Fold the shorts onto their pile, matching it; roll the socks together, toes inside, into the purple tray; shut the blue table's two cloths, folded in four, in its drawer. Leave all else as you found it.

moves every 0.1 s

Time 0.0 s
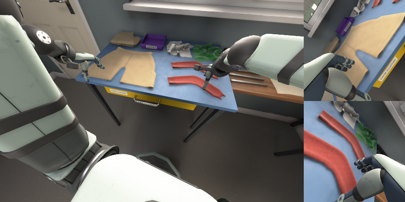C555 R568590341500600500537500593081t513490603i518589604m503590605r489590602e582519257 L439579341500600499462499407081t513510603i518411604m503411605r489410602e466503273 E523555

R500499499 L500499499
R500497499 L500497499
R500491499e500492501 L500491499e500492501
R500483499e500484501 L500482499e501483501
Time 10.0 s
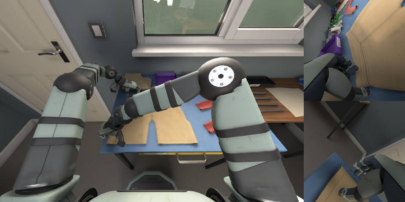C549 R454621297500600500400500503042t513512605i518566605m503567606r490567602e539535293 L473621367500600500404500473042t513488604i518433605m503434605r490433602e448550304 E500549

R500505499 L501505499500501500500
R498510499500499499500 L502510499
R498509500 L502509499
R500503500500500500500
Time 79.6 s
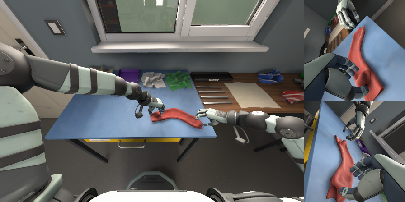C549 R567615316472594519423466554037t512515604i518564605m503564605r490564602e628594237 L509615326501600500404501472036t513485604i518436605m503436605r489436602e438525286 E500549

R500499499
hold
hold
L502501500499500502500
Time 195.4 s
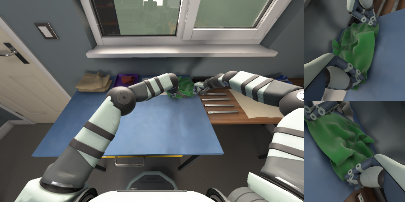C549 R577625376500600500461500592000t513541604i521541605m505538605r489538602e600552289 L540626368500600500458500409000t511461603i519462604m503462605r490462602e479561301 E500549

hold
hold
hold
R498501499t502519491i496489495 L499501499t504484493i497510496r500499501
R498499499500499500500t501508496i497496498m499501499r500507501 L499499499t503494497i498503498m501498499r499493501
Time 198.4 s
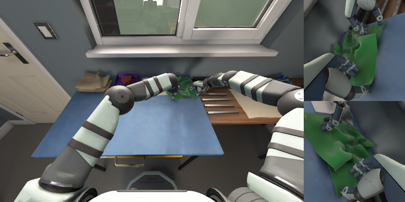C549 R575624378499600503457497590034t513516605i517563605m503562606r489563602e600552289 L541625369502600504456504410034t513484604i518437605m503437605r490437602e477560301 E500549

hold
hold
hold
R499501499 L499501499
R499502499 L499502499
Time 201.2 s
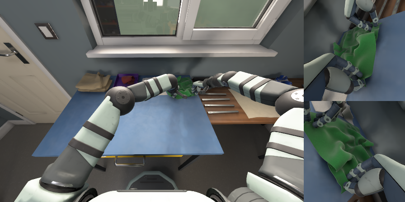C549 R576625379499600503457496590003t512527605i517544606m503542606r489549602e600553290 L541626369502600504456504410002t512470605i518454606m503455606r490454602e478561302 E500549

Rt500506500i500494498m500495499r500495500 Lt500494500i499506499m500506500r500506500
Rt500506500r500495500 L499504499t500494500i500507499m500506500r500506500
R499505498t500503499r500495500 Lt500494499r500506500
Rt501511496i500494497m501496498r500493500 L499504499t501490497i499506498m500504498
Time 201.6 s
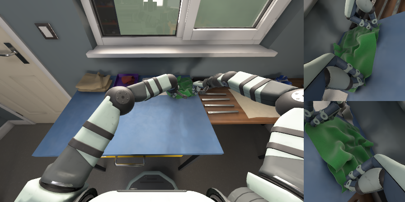C549 R575625379499600504457496590000t512529605i518540605m503539605r489542602e600553290 L541626370502600504456505410000t512468606i518459605m503459607r489461603e478561302 E500549

R500505499t502519493i499490495m501494497 L499504499t502481493i498510496m501507496
Rt503523491i498488495m501493497 Lt503475489i498513494m501509495
hold
hold
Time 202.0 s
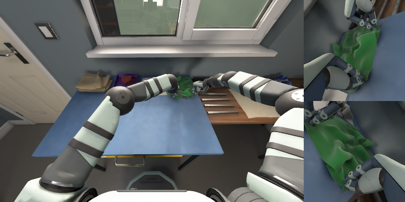C549 R576625379499600504457496590000t512531605i518538604m504538605r489538602e600553290 L541626369502600504456505410000t511466605i518460605m502460606r489462603e478561302 E500549

Lm502507496
hold
L499504499
hold
hold
R499505499
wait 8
R500499497 L498499498
R500494495 L498493497499500500500
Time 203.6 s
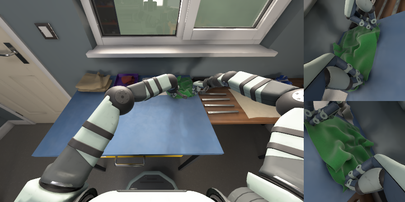C549 R576624378499600503457497590000t512531604i519539604m504538605r489538602e600552290 L541626369502600504456504410000t511465605i518460605m502460606r489462603e477560301 E500549

R499488495 L497488497
R499484495 L497484495500499500500t504483492
R499483494500500500500 L496484495500499501500
R499486495 L497486496
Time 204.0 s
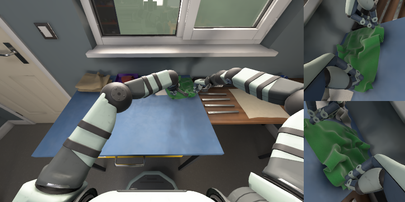C549 R576619376499600503457497590000t512532604i519539604m504538605r489538602e601549287 L540620368501600503457503410000t511459603i518462604m502462605r489462603e476556300 E500549

R500492497 L498491498
Lt502504502i500497501m501496501r500496500
R499499499
Lt502503501m501498500
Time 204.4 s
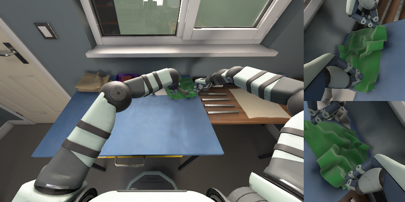C549 R576618376499600503457497590000t512532604i519539604m504538605r489538602e601548286 L540619367501600503457503410000t511460604i518458605m503459605r490459602e476555300 E500549

Lt501502500m500499500r500498500
Li500501500m500499500
hold
Lt500501500i501501500
Lt500502500m499499501
Lt500503500i501500500m499498501
hold
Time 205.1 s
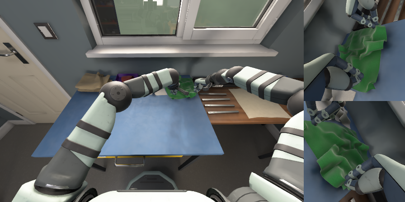C549 R576618376499600503457497590000t512532604i519539604m504538605r489538602e601548286 L540619367501600503457503410000t511460602i520458605m502459605r490458602e476555300 E500549

Lt500502500
Lt500501500
Lm500499501
Lm499499501
L499500498t499506501i501496501m499495501r500496501
Lt499519502i501485503m499483502r499485501
L499501499t499527502i501476502m499477503r499478500
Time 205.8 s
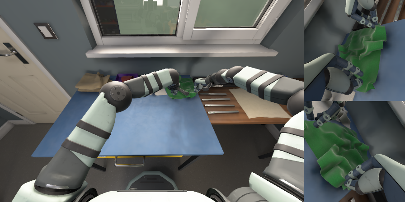C549 R576618376499600503457497590000t512532604i519539604m504538605r489538602e601548286 L540619367501600503457503410010t510471604i521449608m501449607r489449603e476555300 E500549

L499501499499500500500t500524500i500479500m500482500r500481499
L499501499499501500500t501514500i499486499m501489499r501489499
L499501499i498493498m502493498r501494499
L498501499i498498499
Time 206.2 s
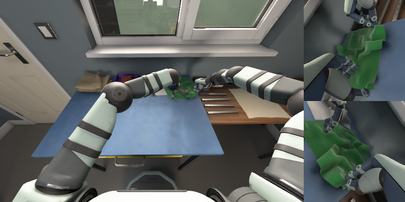C549 R576618376499600503457497590000t512532604i519539604m504538605r489538602e601548286 L540620367501600502456502410045t511490604i519432606m502433606r490433602e477556300 E500549

L499501499m501498499
L499501499t501500500
L499501499
L499501499t501499501i499501499
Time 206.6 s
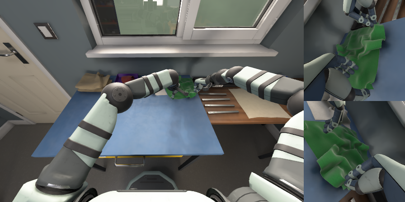C549 R576618376499600503457497590000t512532604i519539604m504538605r489538602e601548286 L540621368501600502456502410046t512490604i518432606m503432605r490432602e477556300 E500549

L499501499499501500500
L499501499
hold
L499501499
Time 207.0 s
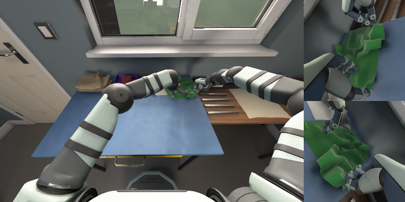C549 R576618376499600503457497590000t512532604i519539604m504538605r489538602e601548286 L540621368501600501455501411044t512489605i518433605m503432605r490432602e478557300 E500549

hold
hold
hold
L500503501
L501507504500499500500
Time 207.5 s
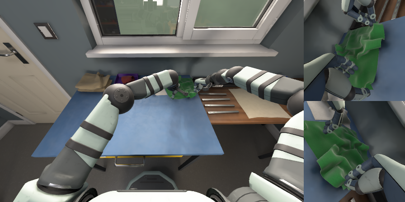C549 R576618376499600503457497590000t512532604i519539604m504538605r489538602e601548286 L540622368501600501455501411044t512489605i518433605m503432605r490432602e478558300 E500549

L502509505500499501500
L502508504
L501504502
hold
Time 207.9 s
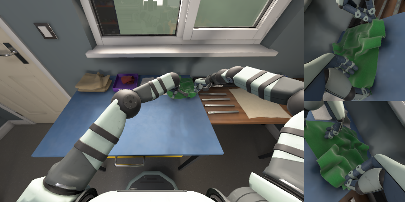C549 R575618376499600503457497590000t512532604i519539604m504538606r489538602e601548286 L541626370500600500456500410044t512489605i518433605m503432605r490432602e483562299 E500549

L498499499
L498500498500499500500
hold
hold
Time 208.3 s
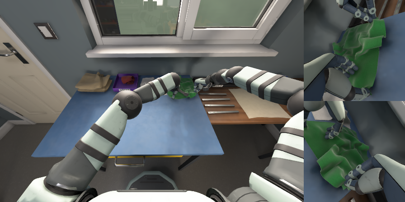C549 R575618376499600503457497590000t512532604i519539604m504538606r489538602e601548286 L541626371500600500457500410044t512489605i518433605m503432605r490432602e483563298 E500549

hold
L498500498
L498502498
L498503498
L498504498
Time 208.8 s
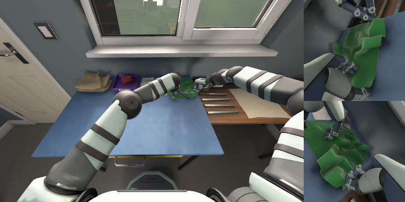C549 R576618376499600503457497590000t512532604i519539604m504538606r489538602e601548286 L541626371500600501457501410044t512489605i518433605m503432605r490432602e483563299 E500549

L498504498
hold
L499504498t501500499
hold
hold
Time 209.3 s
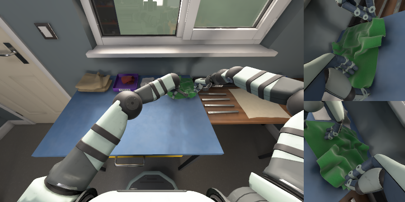C549 R576618376499600503457497590000t512532604i519539604m504538606r489538602e601548287 L541627371500600500457500410044t512489604i518433605m503432605r490432602e484564299 E500549

Lm500501500
hold
Lt501499501
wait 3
L499504498499500500500
L498504498
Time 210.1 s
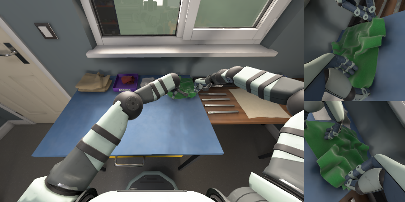C549 R576618376499600503457497590000t512532604i519539604m504538606r489538602e601548287 L541627371500600500457500410044t513489604i518433605m503433605r490432602e484564299 E500549

hold
Lm500499500
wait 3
Lt500497500i500503500m500503500r500503500
Lt500495500i500505500m500505500r500505500
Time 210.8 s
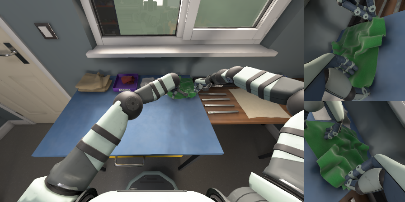C549 R576618376499600503457497590000t512532604i519539604m504538606r489538602e601548287 L541627371500600499457499410042t513488605i518434605m503434605r490433602e484564299 E500549

hold
Li500505500m500505500r500505500
Lt500495500i500505500m500504500r500505500
L499505498m500504500r500505500
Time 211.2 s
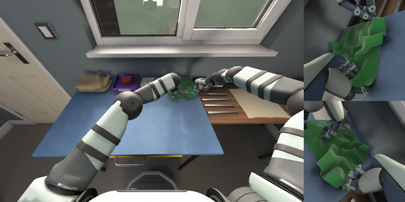C549 R576618376499600503457497590000t512532604i519539604m504538606r489538602e601548287 L541627371500600499457499410034t513486605i518440605m503439605r490440602e484564299 E500549

L499504498t500495500i500504500m500504500r500505500
Lt500495500i500504500m500504500r500505500
Lt500494500i500504500m500504500r500505500
Lt500494500i500504500m500504500r500505500
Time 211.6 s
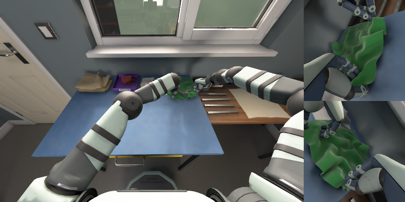C549 R576618376499600503457497590000t512532604i519539604m504538606r489538602e601548287 L541626371500600499457499410026t513483605i518445605m503444605r490446602e484564299 E500549

Lt500494500i500504500m500504500r500505500
Lt500494500i500505500m500504500r500505500
Lt500493499i500505500m500504500r500505500
Lt500493499i500505500m500505500r500505500
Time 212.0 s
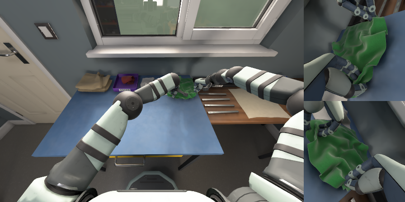C549 R576618376499600503457497590000t512532604i519539604m504538606r489538602e601548287 L541626371500600499457499410016t512478605i518450605m503449605r490452602e484564299 E500549

Lt501493500i500505500m500505500r500505500
Li500505500m500505500r500505500
Lt500495500i500505500m500505500r500505500
Lt500494500i500505500m500505500r500505500
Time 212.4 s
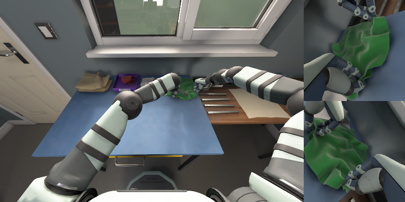C549 R576618376499600503457497590000t512532604i519539604m504538606r489538602e601548287 L541626371500600500457500410005t512473605i518456606m503455605r490458602e484564299 E500549

Lt500494500i500505499m500505500r500505500
Lt501494500i500506499m500505500
Lt501496499i500502499m500501499
Lt501488496i499507497m501504498
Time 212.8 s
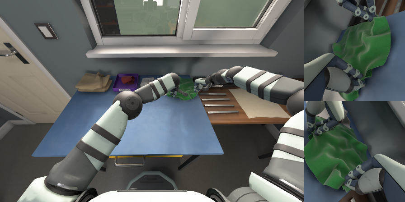C549 R576618376499600503457497590000t512532604i519539604m504538606r489538602e601548287 L541626371500600500457500410001t512472605i518459605m503457606r489462602e484564299 E500549

L499504497t502479493i499511496m501507497
Lt503475490i498513494m501508496
hold
Li496512495
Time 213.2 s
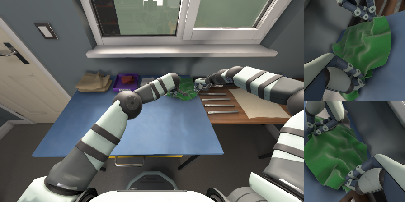C549 R576618376499600503457497590000t512532604i519539604m504538606r489538602e601548287 L541626371500600500457500410000t513471605i520459605m504457606r489462602e484563299 E500549

hold
L499504498
Lm500508496
L498505498
hold
L498504498
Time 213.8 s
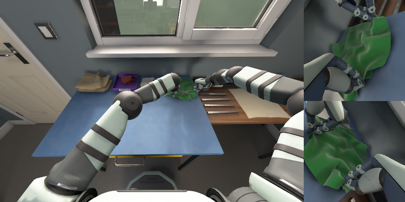C549 R576618376499600503457497590000t512532604i519539604m504538606r489538602e601548287 L541626371500600500457500410000t511471605i516459605m503458606r489462602e484564299 E500549

Li500513494
hold
hold
Li498513494
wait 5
L498505498
hold
hold
Le504511500
Le504511500
Le504511500
Le504511500
Le504511500
Le504511500
Le504511500
Le504511500
Le504511500
Le504511500
Le504511500
Le504511500
Le504511500
Le504511500
Le504511500
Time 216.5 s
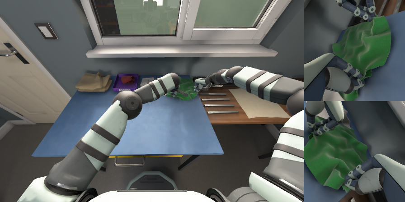C549 R576618376499600503457497590000t512532604i519539604m504538606r489538602e601548287 L541626371500600500457500410000t512471605i518458605m503458606r489462602e484563299 E500549

R499499499 L498503498e504511500
R499497496 L498499496e501506501
R499493493 L497492494
R499489488 L495483491
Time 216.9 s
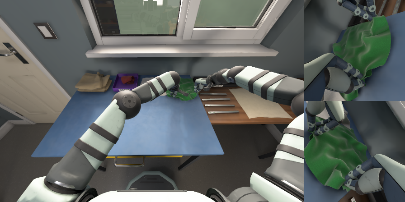C549 R575616374499600503457497590000t512532604i519539604m504538606r489538602e601547285 L541624369500600499457499410000t511471605i518458605m503458606r489462602e482563299 E500549

R499486485501500499500 L493475489
R498485483 L492474487501500500500
R498484483502500500500 L493475487502501500500
R498484483503500500500 L493478486504501500500
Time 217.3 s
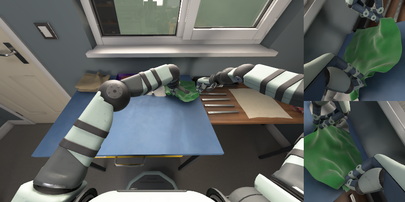C549 R575610368499600505457495590000t512532604i519539604m504538605r489538602e605544279 L538614365500600502456502410000t511471605i518458605m503458606r490462602e475554300 E500549

R496483482504500500500 L492478485505500500500
R495482481505500500500 L491478483505500500500
R494481481505500500500 L490478482505500500500
R493480481504499500500 L491478482505500500500
